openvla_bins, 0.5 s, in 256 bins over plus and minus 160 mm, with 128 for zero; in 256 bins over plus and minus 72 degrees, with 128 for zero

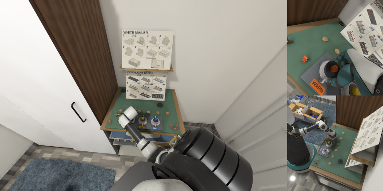R -115 193 829, -1 75 66, -16 -65 74, 35, tips 15 12 124, 15 80 125, 7 44 66, -9 40 59, -21 40 53. Base. Head -43 42. Camera 754, 0 -74 -67

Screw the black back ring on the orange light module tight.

128 129 129 129 205 197 54 128 128 128 128 128 128 128 129 126 127 128 128 128 129 127 128 128 128 128 128
